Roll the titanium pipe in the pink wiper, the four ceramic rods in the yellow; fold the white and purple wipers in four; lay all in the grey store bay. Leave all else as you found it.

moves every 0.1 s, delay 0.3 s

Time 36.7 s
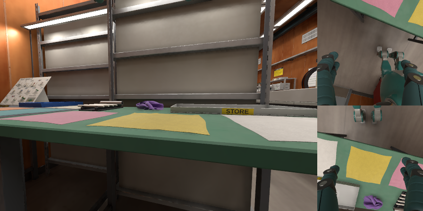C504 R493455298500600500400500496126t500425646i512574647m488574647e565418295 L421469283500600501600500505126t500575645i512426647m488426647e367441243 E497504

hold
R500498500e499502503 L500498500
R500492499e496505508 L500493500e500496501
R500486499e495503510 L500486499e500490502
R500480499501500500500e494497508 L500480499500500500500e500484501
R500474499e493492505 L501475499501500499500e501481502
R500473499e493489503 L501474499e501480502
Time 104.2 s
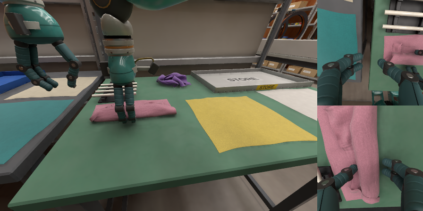C532 R481543314500600500514500401050t500465646i512533647m488533647e552468294 L438523316500600499599500516031t500524646i512477647m488477646e394459257 E491531

hold
Rt500505500i500495500m500495500
hold
Rt500505500i500495500m500495500
Rt500505500i500495500m500495500
Rt500506500i500495500m500495500
Rt500506500i500495500m500495500
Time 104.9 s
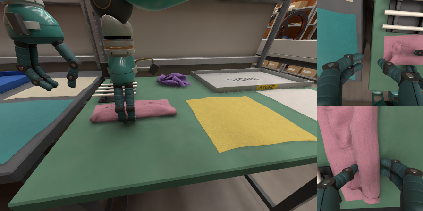C532 R481543314500600500514500401044t500468646i512530647m488530647e552468294 L438523316500600499599500516031t500524646i512477647m488477646e394459257 E491531

Rt500506500i500495500m500495500
Rt500506500i500495500m500495500
Rt500506500i500495500m500495500
Rt500506500i500495500m500495500
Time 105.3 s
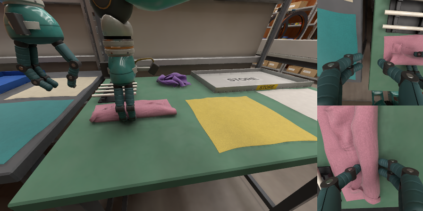C532 R481543314500600500514500401033t500474646i512524647m488524647e552468294 L438523316500600499599500516031t500524646i512477647m488477646e394459257 E491531

Rt500507500i500495500m500494500
Rt500503499i500494500
Ri500493499m500492499
Ri500492499m500497499
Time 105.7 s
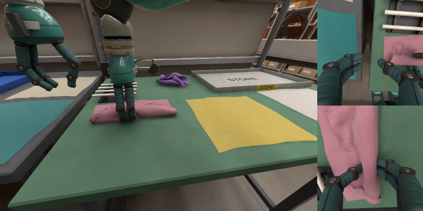C532 R481543314500600500514500401025t500478647i512520647m488521647e552468294 L438523316500600499599500516031t500524646i512477647m488477646e394459257 E491531

Ri500492499
Ri500496498m500496498
Rt500509497i500493497m500492498
Rt500514495i500490496m500489497
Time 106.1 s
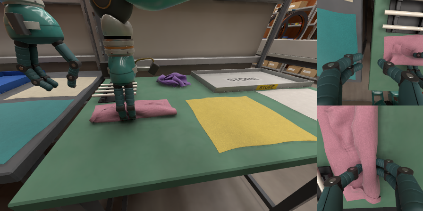C532 R481543314500600500514500401025t500477647i512518648m488519648e552468294 L438524316500600499599500516031t500524646i512477647m488477646e394459257 E491531

Rt500516494i500489496m500488496
hold
hold
hold
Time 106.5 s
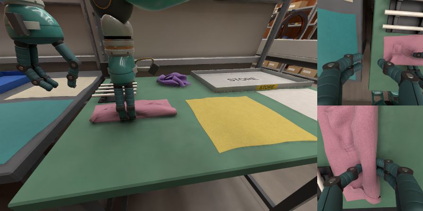C532 R481543314500600500514500401024t500477647i512518648m488519648e552468294 L438524316500600499599500516031t500524646i512477647m488477646e394459257 E491531

R500500498
R501499496t500515495
R501499493
R501499491
R501499490
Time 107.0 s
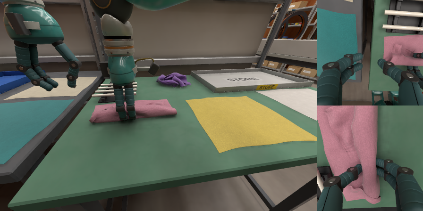C532 R481543313500600500514500401024t500477646i512518647m488519647e552468294 L438524316500600499599500516031t500524646i512477647m488477646e394459257 E491531

R501499490
R502500490
R502500490
R502500490e502495500
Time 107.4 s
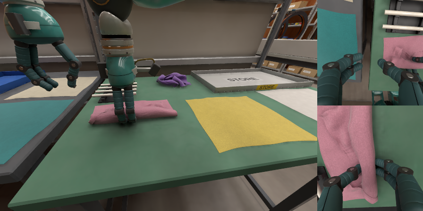C532 R482543309500600501514501401024t500477646i512518647m488519647e553467295 L438523316500600499599500516031t500524646i512477647m488477646e394459257 E491531

R501499490
R501499490
R501500490
R502500491
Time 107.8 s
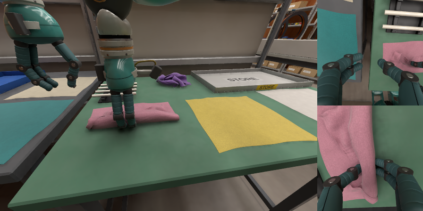C532 R483543305500600501514501401024t500477646i512518647m488519647e554466295 L438523316500600499599500516031t500524646i512477647m488477646e394459257 E491531

R502500491
R501501493
R500501495
hold
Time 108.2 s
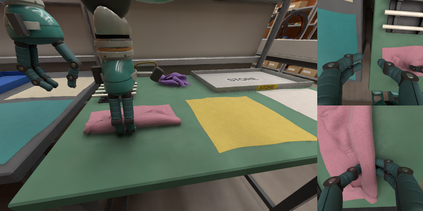C532 R483543301500600501514501401024t500477646i512518647m488519647e555466295 L438524316500600499599500516031t500524646i512477647m488477646e394459257 E491531

hold
hold
R500501500t500513496i500491497m500490497
Rt500503497i500501498m500500498
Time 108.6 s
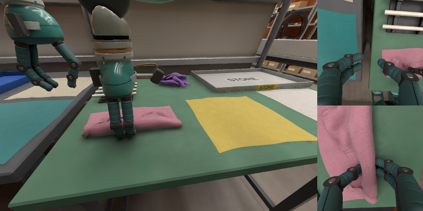C532 R483543299500600501514501401024t500477646i512518647m488519647e556466295 L438524316500600499599500516031t500524646i512477647m488477646e394459257 E491531

Rt500493499i500511499m500511499
Rt500489499i500515499m500514499
Rt500488500i500514500m500514500
Rt500493500i500508500m500507500
Rt500498500i500503500
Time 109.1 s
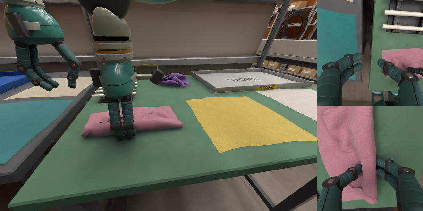C532 R483544299500600500514500401027t500477645i512520646m488520646e556466295 L438524316500600499599500516031t500524646i512477647m488477646e394459257 E491531

hold
R500500499
R501500498
R501500498
R500500498
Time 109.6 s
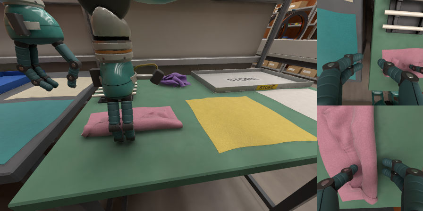C532 R483544299500600500514500401050t500466645i512533646m488533646e556466295 L438524316500600499599500516031t500524646i512477647m488477646e394459257 E491531

R500500497
R500500496
R501500497
R501500498
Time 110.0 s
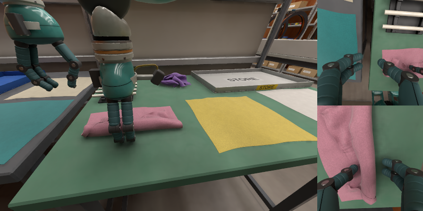C532 R484544298500600500514500401050t500466645i512533646m488533646e556466295 L438524316500600499599500516031t500524646i512477647m488477646e394459257 E491531

R500500498
R500500498
hold
hold
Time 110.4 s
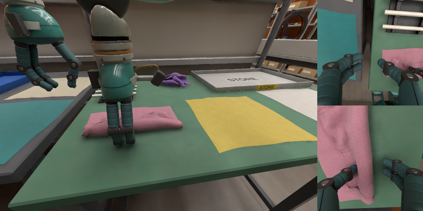C532 R484544297500600500514500401050t500466645i512533646m488533646e556466295 L438524316500600499599500516031t500524646i512477647m488477646e394459257 E491531

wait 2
R500499499
R500498497
R500497496
R501497496
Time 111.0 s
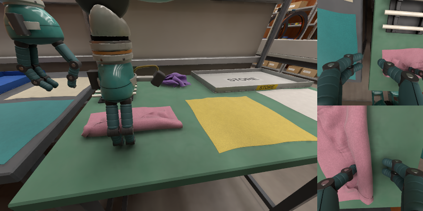C532 R484544296500600500514500401050t500466645i512533646m488533646e556466295 L438524316500600499599500516031t500524646i512477647m488477646e394459257 E491531

R501497496
R500498497
R500498497
R500497496
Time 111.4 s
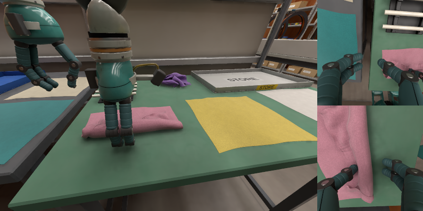C532 R484543295500600500514500401050t500466645i512533646m488533646e557465295 L438524316500600499599500516031t500524646i512477647m488477646e394459257 E491531

R501497495
R501498495501500500500
R501499495502500500500
R501499495502500501500
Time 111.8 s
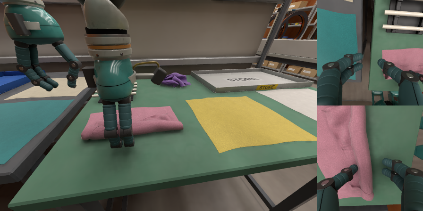C532 R484542293500600501514501401050t500466645i512533646m488533646e557464295 L438524316500600499599500516031t500524646i512477647m488477646e394459257 E491531

R501499495502500501500
R501499495503500500500
R500499495503500500500
R500499494502500500500
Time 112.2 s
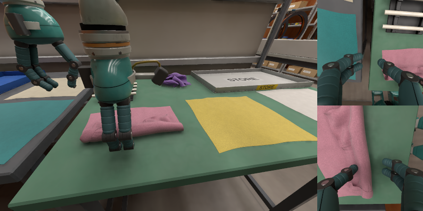C532 R485541291499600503514503401050t500466645i512533646m488533646e558463295 L438524316500600499599500516031t500524646i512477647m488477646e394459257 E491531

R501499494502500500500
R501499495502500501500
R501499495502500501500
R501500495503500500500
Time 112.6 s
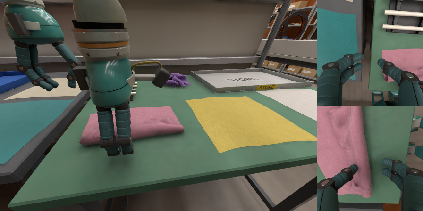C532 R485540289499600507514507401050t500466645i512533646m488533646e557462295 L438524316500600499599500516031t500524646i512477647m488477646e394459257 E491531

R501500496
hold
hold
hold
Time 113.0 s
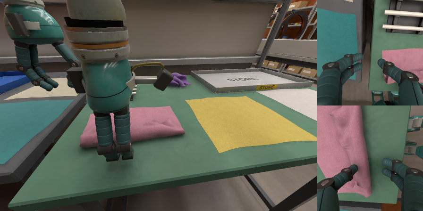C532 R485540287498599511514511402050t500466645i512533646m488533646e557462295 L438524316500600499599500516031t500524646i512477647m488477646e394459257 E491531

hold
hold
R500500499499500500500
R500500498
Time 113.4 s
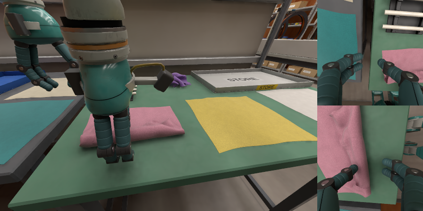C532 R485540286498599511514511402050t500466645i512533646m488533646e557461295 L438524316500600499599500516031t500524646i512477647m488477646e394459257 E491531

R501500496498500500500
R501500495
R501500495498500500500t500500501
R501500495498500499500
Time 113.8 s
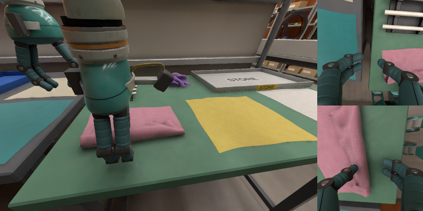C532 R485540286498599510514510402050t500466645i512533646m488533646e557461295 L438524316500600499599500516031t500524646i512477647m488477646e394459257 E491531

R501501495498500499500
R501501495498500500500t500502500
R501501495498500500500
R501501495497500499500
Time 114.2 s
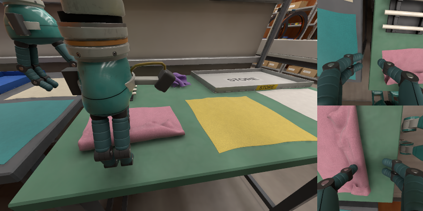C532 R486539284499600508514508401051t500465646i512533646m488533646e557462295 L438524316500600499599500516031t500524646i512477647m488477646e394459257 E491531

R501501494
R501501494498500500500
R501502494497500500500t500502500
R500502495
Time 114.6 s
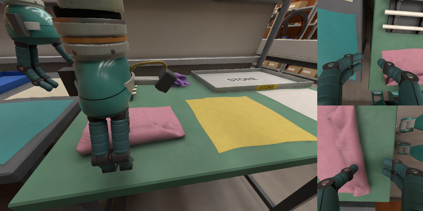C532 R486539282499600505514505401050t500465646i512533646m488533646e557462295 L438524316500600499599500516031t500524646i512477647m488477646e394459257 E491531

R500502495497500499500
R501501494
R501502495498500500500
R501502497498500500500
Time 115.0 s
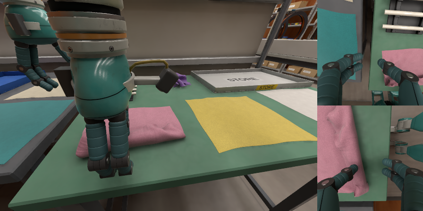C532 R486539279499600503514503401050t500466646i512533646m488533646e557462295 L438524316500600499599500516031t500524646i512477647m488477646e394459257 E491531

R500502499
hold
hold
hold
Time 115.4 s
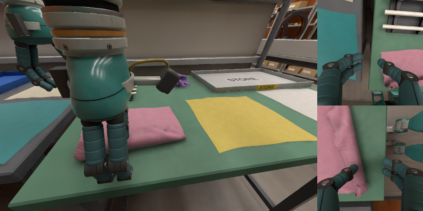C532 R487538278500600501514501401050t500466646i512533646m488533646e558462295 L438524316500600499599500516031t500524646i512477647m488477646e394459257 E491531

Rt500499500
R500500501500500500500t500505500i500495500m500495500
hold
R499499503500499500500
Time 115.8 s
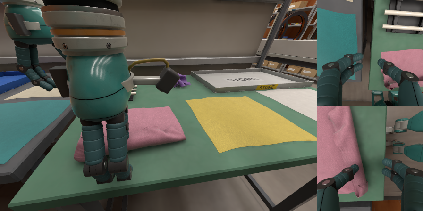C532 R487538278500600501514501401048t500467645i512533646m488533646e557462295 L438524316500600499599500516031t500524646i512477647m488477646e394459257 E491531

R499497504500498500500t500501500i500499500m500499500
R499496506501498500500t500504499i500497499m500497499
R499498507502498500500t500501500i500497500m500498500
R499500507503498500500t500503500m500498500
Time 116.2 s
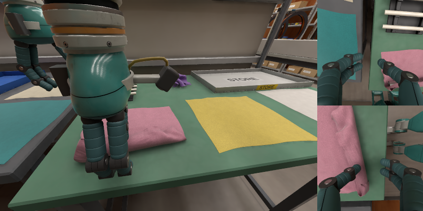C532 R487538279500600501515501401039t500472645i512529646m488528646e558462295 L438524316500600499599500516031t500524646i512477647m488477646e394459257 E491531

R499501507503498500500t500499501
R499501508503498500500
R499501508502498500500
R499500508502498501500
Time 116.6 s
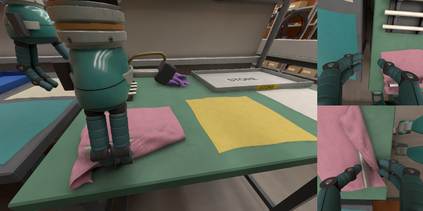C532 R486537282500600505518505402035t500474645i512526646m488526646e557461295 L438523316500600499599500516031t500524646i512477647m488477646e394459257 E491531

R499500507502498501500
R499501506502498500500
R499501505
R499501503
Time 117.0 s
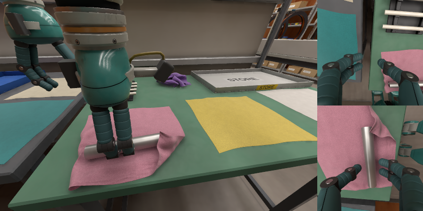C532 R486537286499600508521508403036t500473646i512526646m488526646e558460295 L438524316500600499599500516031t500524646i512477647m488477646e394459257 E491531

hold
hold
hold
R500501498
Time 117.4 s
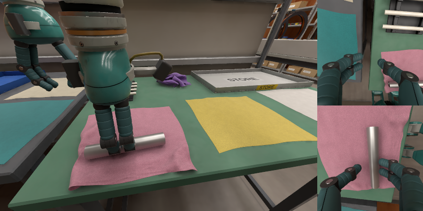C532 R485538287499600509522509403036t500473646i512526646m488526646e557461295 L438524316500600499599500516031t500524646i512477647m488477646e394459257 E491531

R500502497498499500500
R501505497496499500500
R501506497495499499500
R500508498496499499500
R500509499497499500500
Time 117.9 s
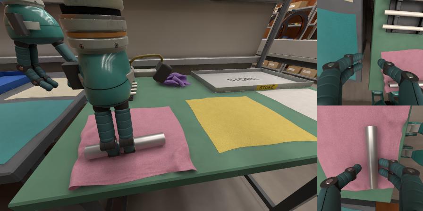C532 R485538286499600507523507403036t500473646i512526646m488526646e557461295 L438524316500600499599500516031t500524646i512477647m488477646e394459257 E491531

R500509500498500500500
R500508501498500499500
R500507500498500499500
R500505500
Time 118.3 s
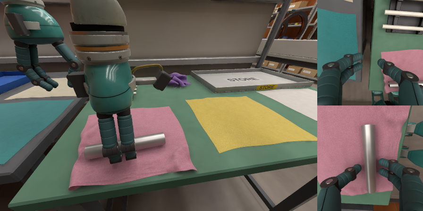C532 R486542285499600502524502403036t500473646i512526646m488526646e558464295 L438524316500600499599500516031t500524646i512477647m488477646e394459257 E491531

hold
R500501500
hold
hold
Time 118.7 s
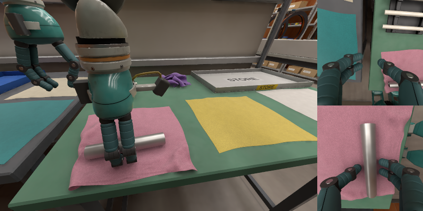C532 R485544285500600499524499403036t500473646i512526646m488526646e557466295 L438524316500600499599500516031t500524646i512477647m488477646e394459257 E491531

Rt500505499i500496500m500497500
Rt500506499m500496500
Rt500506500i500495500m500496500
Rt500504500i500496500m500496500
Rt500504500i500496500m500496500
Rt500505500i500496500m500496500
Rt500499500i500501500m500496500
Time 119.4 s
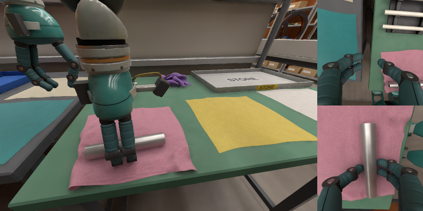C532 R485544285500600500524500403027t500478645i512522646m488523646e557467295 L438524316500600499599500516031t500524646i512477647m488477646e394459257 E491531

Rt500501500i500499500m500501500
Rt500505498i500496499m500498499
Rt500509497i500493498m500495498
Rt500510497i500492498m500493499
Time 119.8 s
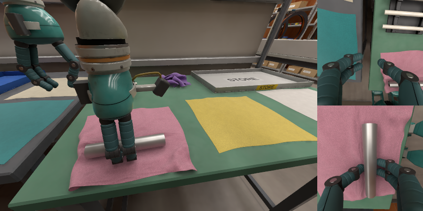C532 R485544285500600500524500403023t500480646i512520647m488520646e557466295 L438524316500600499599500516031t500524646i512477647m488477646e394459257 E491531

Rm500494499
hold
Rm500494498
hold
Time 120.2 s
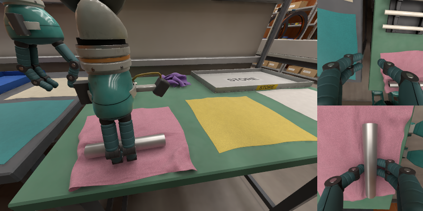C532 R485544285500600500524500403021t500481645i512520647m488519646e557466295 L438524316500600499599500516031t500524646i512477647m488477646e394459257 E491531

Lt500501500i500499500m500499500
R500499500 L501501497500496500500
R500498501 L502501494500492501500
R500497501 L502501491500488501500
R500496502 L503501490500485500500
R499497502 L504502488500484500500
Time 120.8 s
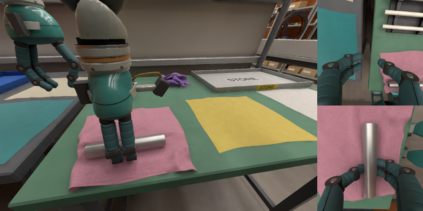C532 R485544285500600500524499403021t500481645i512520647m488519646e557466295 L438524315500600499598500518032t500525646i512476647m488476647e394459257 E491531

R499498503 L504502488500484500500
R499498503 L504502488500483500500
R500499504 L504502488499483500500
R500500504 L504502488499484500500
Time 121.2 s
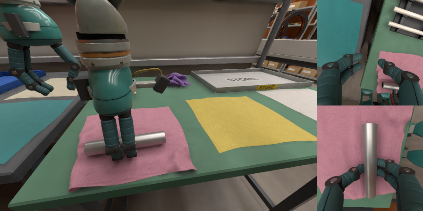C532 R485543286500600500524500403021t500481645i512520647m488519646e557466295 L440524311500600500592500538032t500525646i512476647m488476647e392459255 E491531

R500500504500501500500 L504501489500484501500
R499500504 L504501489500483501500
R499500504 L503501488500483500500
R500500503 L503502488500484500500
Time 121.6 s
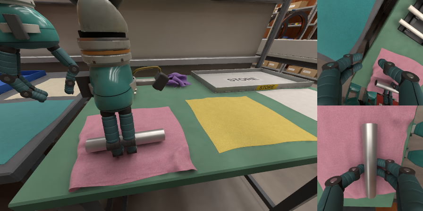C532 R485543288500600500524500403021t500481645i512520647m488519646e557466295 L441525306500600499580500560032t500525646i512476647m488476647e390459254 E491531

R500499504 L504502489500484500500
R500499504500501500500 L504502489499484500500
R499500504 L504502488499484500500
R499500504 L504501488500483501500
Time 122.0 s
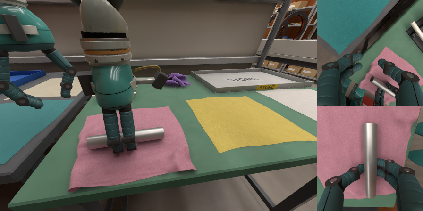C532 R485543289500600500524500403021t500481645i512520647m488519646e557466295 L443526300500600500562500578032t500525646i512476647m488476647e389458252 E491531

R499500504 L504501488500483501500
R500500504 L504501488500484500500
R500500504 L504502489500484500500
R500500504500501500500 L504502489500484500500
